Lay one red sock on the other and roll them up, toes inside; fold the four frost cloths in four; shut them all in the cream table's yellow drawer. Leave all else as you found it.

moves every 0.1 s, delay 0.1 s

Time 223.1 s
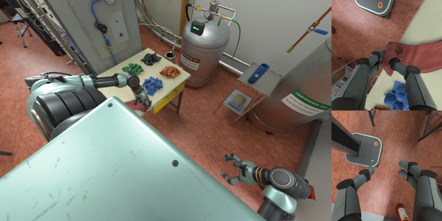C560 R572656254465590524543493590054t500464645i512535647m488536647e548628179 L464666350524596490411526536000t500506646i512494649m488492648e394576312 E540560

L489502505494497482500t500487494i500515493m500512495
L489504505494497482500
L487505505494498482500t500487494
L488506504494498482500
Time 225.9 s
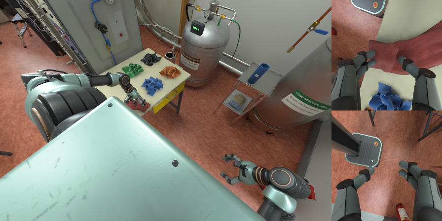C560 R572656254465590524543493590054t500464645i512535647m488536647e548628179 L450674358523597490411525539050t500534646i512467647m488467647e393576311 E540560

L500502500509503518500
L500502501509503518500
L501500501509503518500
L501499501509503517500
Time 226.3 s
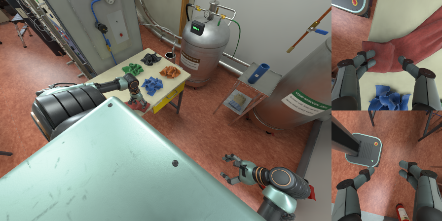C560 R572656254465590524543493590054t500464645i512535647m488536647e548628179 L450675359498600501410498544050t500534646i512467647m488467647e397588307 E540560

L501499500508502515500
L502498499508503514500
L505497497508503514500
L507497496509503515500
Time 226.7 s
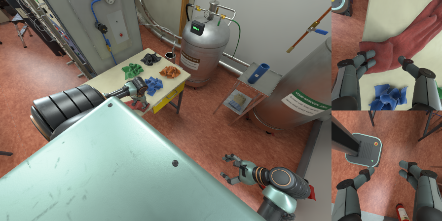C560 R571656254465590524543493590054t500464645i512535647m488536647e547628180 L450675359478597512415474546050t500534646i512467647m488467647e405603300 E540560

L509497494509501516500
L510496493509500516500m500499500
L510496493508500514500
L507497494506500511500
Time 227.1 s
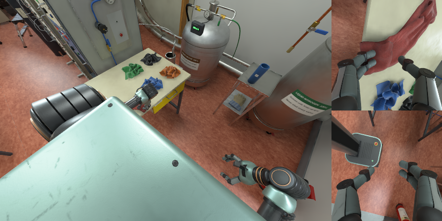C560 R571656254465590524543493590054t500464645i512535647m488536647e547628180 L454673357458588524423452543050t500534646i512468647m488468647e419617289 E540560

L503499496503500507500
Lm500498500
Li500499500
hold
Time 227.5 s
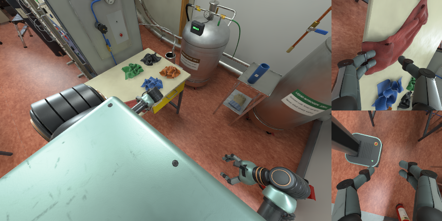C560 R571656254465590524543493590054t500464645i512535647m488536647e547628180 L455673357451583527428444541050t500534646i512467647m488468647e428623284 E540560

Lm500498500
Li500499500m500497500
L502499498501502501500
L505499496503503504500
L507495495505504507500
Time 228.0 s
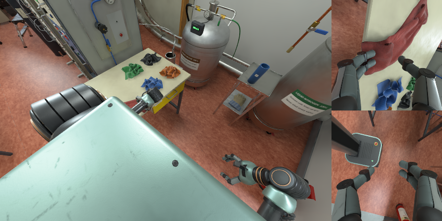C560 R571656254465590524543493590054t500464645i512535647m488536647e547628179 L455672357451583528428444541051t500534646i512467647m488467646e428623283 E540560

L507489495506503510500
L508485495508502512500
L511486493509501514500m500501500
L516490490509500515500
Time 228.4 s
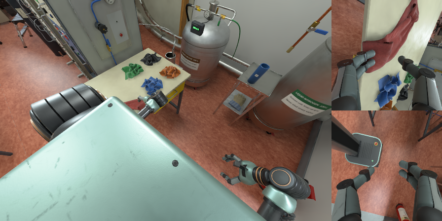C560 R571656254465590524543493590054t500464645i512535647m488536647e547628180 L458669355443574536438432539051t500534646i512467647m488465646e438627275 E540560

L520495488509500514500
L522502488508500512500
L521509489507500510500
L517517493506501509500
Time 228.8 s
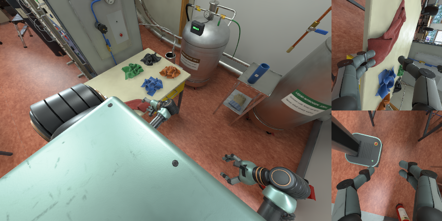C560 R571656254465590524543493590054t500464645i512535647m488536647e547628180 L465667351430557544452418530051t500534646i512467647m488466646e455629265 E540560

L510525498505501507500
L500527504504500505500
L490525508502500503500
L486523509501500502500
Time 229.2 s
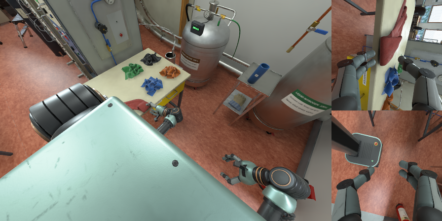C560 R571656254465590524543493590054t500464645i512535647m488536647e547628180 L470676350425545548462411524051t500534646i512467647m488466646e463629264 E540560

L488519508
L492515505
L496510501
L500506499
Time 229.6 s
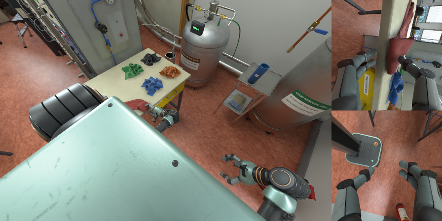C560 R571656254465590524543493590054t500464645i512535647m488536647e547628179 L465684354424543548464410523051t500534646i512467647m488466646e461629269 E540560

L502502498
L504500497
L505499496
L505499496t500499499
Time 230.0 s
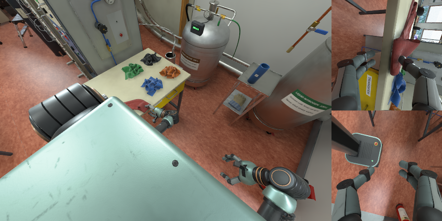C560 R571656254465590524543493590054t500464645i512535647m488536647e547628180 L466686353424544548463410523052t500535646i512467647m488466646e462629270 E540560

hold
hold
hold
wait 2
L499500500
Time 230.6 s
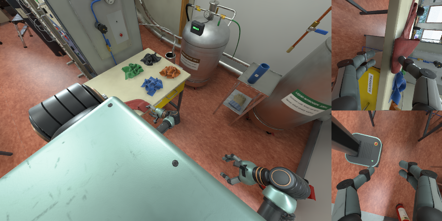C560 R571656254465590524543493590054t500464645i512535647m488536647e547628180 L467686352424544548463410524051t500534645i512467647m488466646e463629269 E540560

hold
hold
Lt500500501
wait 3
L500492499498500496500t500499500
L500485499495500492500
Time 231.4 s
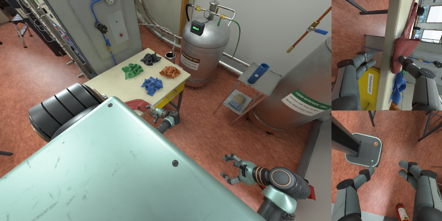C560 R571656254465590524543493590054t500464645i512535647m488536647e547628180 L467686353424544548463410523051t500535646i512467647m488466646e463629269 E540560

L500481498493501489500
L499480498492502488500
L498482500492502488500
L496485503492502488500
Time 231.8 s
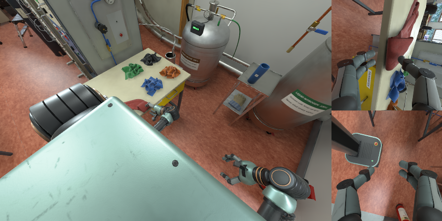C560 R571656254464590524543493590054t500464645i512535647m488536647e547628180 L468679352432558545452418532051t500534646i512467647m488466646e457629266 E540560

L494493505493501490500
L494498506495501493500
L495507503497500496500
L497514501
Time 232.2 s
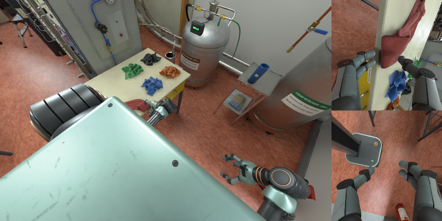C560 R571656254465590524543493590054t500464645i512535647m488536647e547628180 L466676354442571540442429540050t500534646i512467647m488466646e449629270 E540560

L499517500501500501500
L500515500502500502500
L500510499502500503500
L500505499503500504500
